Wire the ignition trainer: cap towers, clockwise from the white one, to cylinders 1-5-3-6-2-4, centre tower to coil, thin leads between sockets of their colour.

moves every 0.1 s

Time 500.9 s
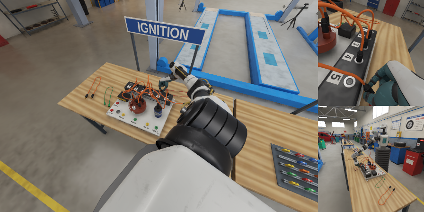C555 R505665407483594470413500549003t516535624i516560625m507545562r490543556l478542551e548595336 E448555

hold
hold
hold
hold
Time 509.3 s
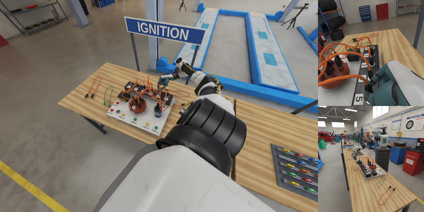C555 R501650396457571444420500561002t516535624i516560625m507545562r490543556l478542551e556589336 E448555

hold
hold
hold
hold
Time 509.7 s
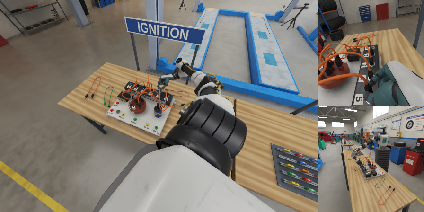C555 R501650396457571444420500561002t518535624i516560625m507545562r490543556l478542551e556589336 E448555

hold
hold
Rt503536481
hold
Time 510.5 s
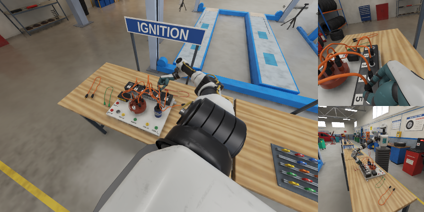C555 R501650396457571444420500561002t518535624i516560625m507545562r490543556l478542551e556589336 E448555

Rt502536482i508464480
hold
hold
hold
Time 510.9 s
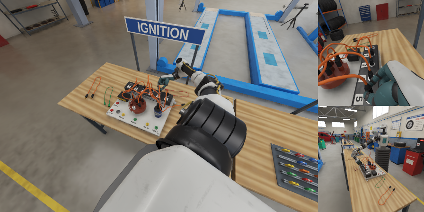C555 R501650396457571444420500561002t516535624i516560625m507545562r490543556l478542551e556589336 E448555

hold
hold
hold
hold
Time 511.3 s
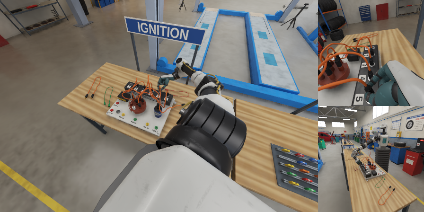C555 R501650396457571444420500561002t512535624i516560625m507545562r490543556l478542551e556589336 E448555

hold
Rt510536482
hold
hold
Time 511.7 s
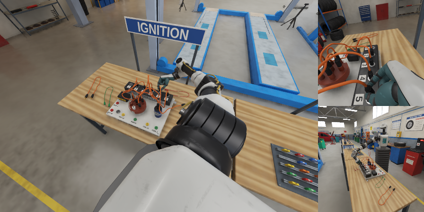C555 R501650396457571444421500561002t512535624i516560625m507545562r490543556l478542551e556589336 E448555

hold
hold
hold
hold
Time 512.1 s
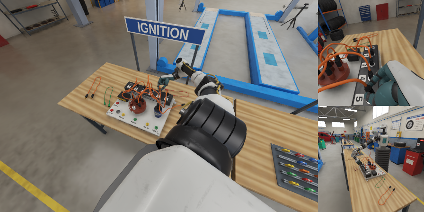C555 R501650396457571444420500561002t513535624i516560625m507545562r490543556l478542551e556589336 E448555

hold
hold
hold
hold
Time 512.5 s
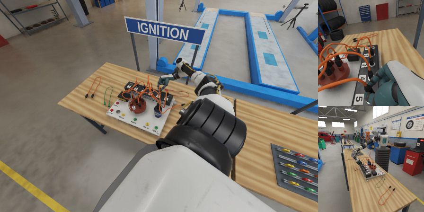C555 R501650396457571444420500561002t514535624i516560625m507545562r490543556l478542551e556589336 E448555

hold
hold
hold
hold
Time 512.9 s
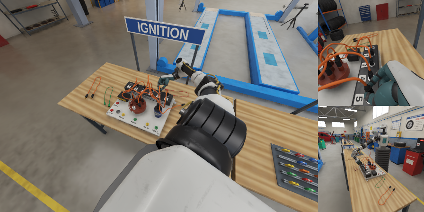C555 R501650396457571444420500561003t514535624i516560625m507545562r490543556l478542551e556589336 E448555

Rt508537481
hold
hold
hold
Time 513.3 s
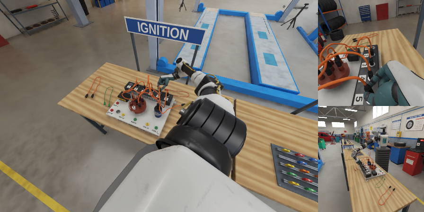C555 R501650396457571444420500561003t516535624i516560625m507545562r490543556l478542551e556589336 E448555

R499499497497500501500
R499500496495500502500
R498501495494500502500
R498500495494500502500
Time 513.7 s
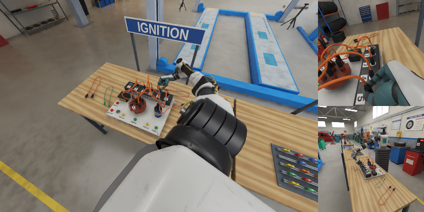C555 R501651396455566440421502561002t517535624i516560625m507545562r490543556l478542551e552590337 E448555

R498499496
hold
Rt504536481
hold
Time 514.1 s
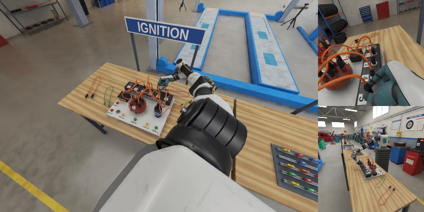C555 R501651395455564438420503561002t518535624i516560625m507545562r490543556l478542551e550591338 E448555

hold
hold
R499497497
Rt503536481
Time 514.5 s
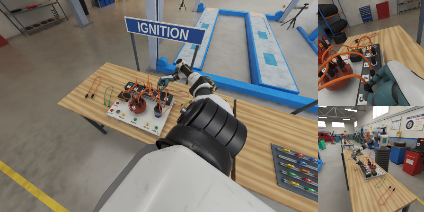C555 R501651395455564438420503561002t518535624i516560625m507545562r490543556l478542551e550591338 E448555

hold
hold
hold
hold
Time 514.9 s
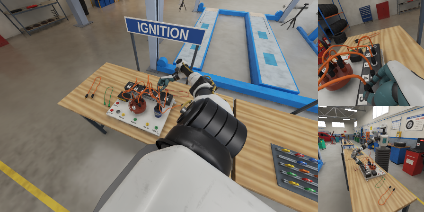C555 R501651395455564438420503561002t517535624i516560625m507545562r490543556l478542551e550591338 E448555

hold
Rt503536481
R499498498
R498500500
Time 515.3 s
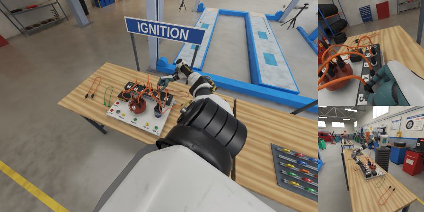C555 R500651395455564438420503561002t516535624i516560625m507545562r490543556l478542551e550591338 E448555

R496502500
R497502499
R499502498
R499502497
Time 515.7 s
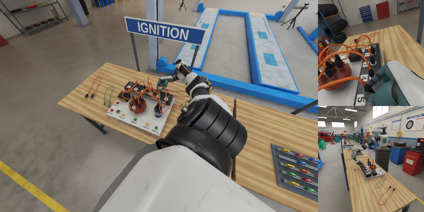C555 R500653396455564438420502561002t515535624i516560625m507545562r490543556l478542551e546592339 E448555

R499502497
R500502497
R500502497
hold
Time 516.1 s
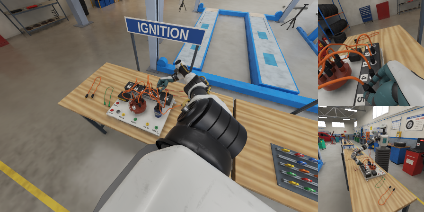C555 R500654396455564438420502561002t516535624i516560625m507545562r490543556l478542551e544592340 E448555

hold
hold
hold
hold
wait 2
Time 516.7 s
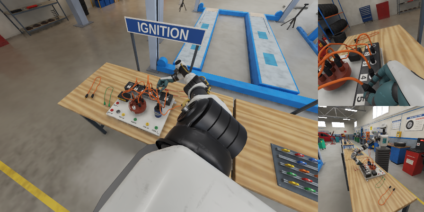C555 R499654396455564438420502561002t516535624i516560625m507545562r490543556l478542551e544592340 E448555

R501499498
R502499499
R501499500t503536481
R498499498
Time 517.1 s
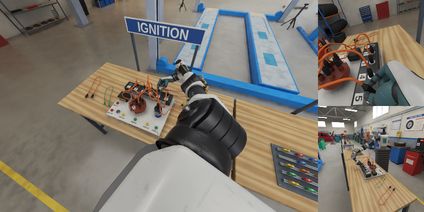C555 R500655397454564438421502561002t516535624i516560625m507545562r490543556l478542551e540591341 E448555

R495498496
R497498494
R498498493
R500498492
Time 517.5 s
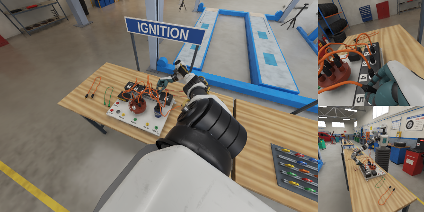C555 R499655396455564438420503561002t513536624i516560625m507545562r490543556l478542551e543592340 E448555

R502498493
R504498496
R504497499t510535482i508463479
R502497502
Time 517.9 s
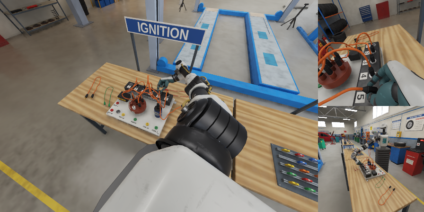C555 R501655396455564438420503561001t508537623i516560625m507545562r490543556l478542551e545592339 E448555

R499498502t514534482
R496498498
R496497494
R498496493t515534482i507464480
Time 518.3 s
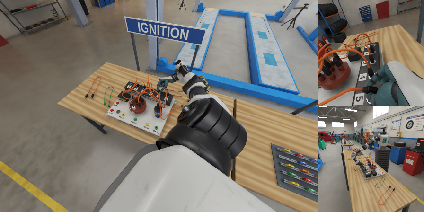C555 R500655396455564438420503560001t508537623i516560625m507545562r490543556l478542551e542591340 E448555

hold
Rt516535482
hold
hold
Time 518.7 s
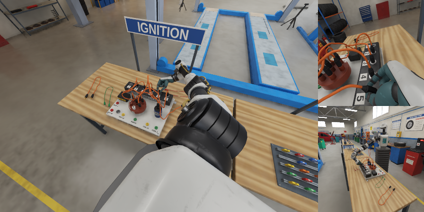C555 R500655396455564438420502561002t512536623i516560625m507545562r490543556l478542551e544592339 E448555

R499494498
R500491497
R500489497
R500490497
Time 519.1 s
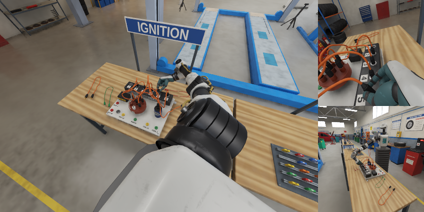C555 R500652396455564438420503561002t518535624i516560625m507545562r490543556l478542551e547591339 E448555

R499493497
hold
hold
Rt503536481i508465480
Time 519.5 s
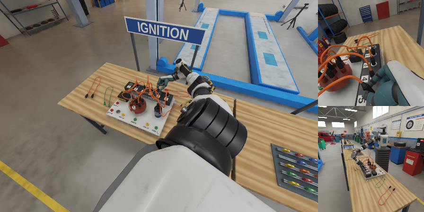C555 R500652396455564438420503561002t520535624i516560625m507545562r490543556l478542551e548591338 E448555

hold
hold
hold
Rt501536481
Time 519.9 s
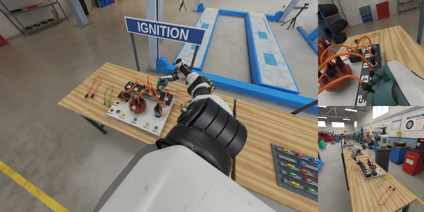C555 R500652396455564438420503561002t520535624i516559625m507545562r490543556l478542551e548591338 E448555

hold
hold
hold
hold
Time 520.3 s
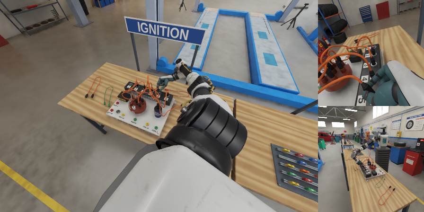C555 R500652396455564438420503561002t519535624i516560625m507545562r490543556l478542551e548591338 E448555

hold
Rt501536481i508464480
hold
hold
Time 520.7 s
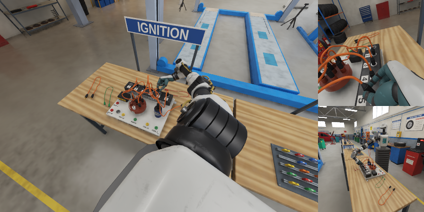C555 R500652396455564438420503561002t518535624i516560625m507545562r490543556l478542551e548591338 E448555

hold
hold
hold
hold
